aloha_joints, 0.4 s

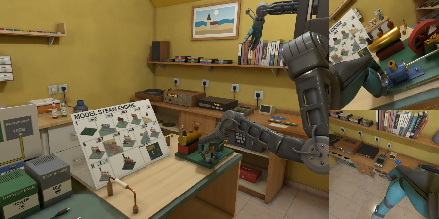R joints 2 135 11 105 -66 78 -61, 492 -417 559, 36 33 -87, 4 -94 -34, 96, tips 15 -12 123, 21 106 124, 4 106 125, -13 107 122. L joints -30 26 -8 131 -2 -65 36, 353 258 49, -1 -1 -100, -99 -15 1, 13, tips 15 -26 124, 16 -64 124, 7 -45 70, -10 -42 62. Torso joints 595. Base. Camera -122 1103 503, 64 -73 -24, -75 -66 1
[-0.522, 0.457, -0.147, 2.290, -0.041, -1.132, 0.621, 0.14, 0.015, -0.026, 0.124, 0.016, -0.064, 0.124, 0.007, -0.045, 0.070, -0.010, -0.042, 0.062, 0.027, 2.361, 0.199, 1.824, -1.154, 1.353, -1.061, 1.00, 0.015, -0.012, 0.123, 0.021, 0.106, 0.124, 0.004, 0.106, 0.125, -0.013, 0.107, 0.122, 0.595, 0.000, 0.000, 0.000]

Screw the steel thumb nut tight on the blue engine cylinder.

[-0.522, 0.457, -0.147, 2.290, -0.040, -1.132, 0.620, 0.00, 0.013, -0.041, 0.121, 0.018, -0.049, 0.121, 0.007, -0.045, 0.070, -0.010, -0.042, 0.062, 0.027, 2.362, 0.200, 1.824, -1.153, 1.352, -1.061, 1.00, 0.015, -0.012, 0.123, 0.021, 0.106, 0.124, 0.004, 0.106, 0.125, -0.013, 0.107, 0.122, 0.595, 0.000, 0.000, 0.000]
